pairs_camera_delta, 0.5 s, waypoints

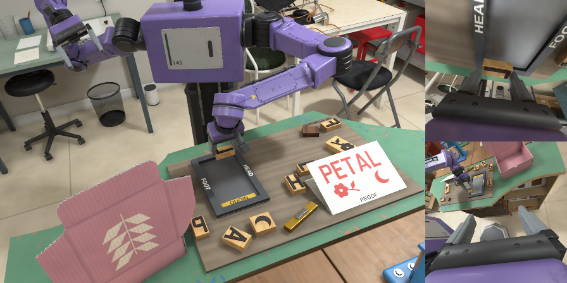R -391 -261 1065, 54 84 -7, -84 52 -17, 94. L 32 16 1055, -4 50 87, -94 28 -21, 59. Base. Camera 738, -10 -78 -62

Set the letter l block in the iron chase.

R: position x=+0 y=+0 z=+0 | L: position x=+4 y=+18 z=+17 rotation rx=+0.0 ry=-0.1 rz=-0.1 grip=-9 | base forward=+0 left=+0 turn_left=+0.0
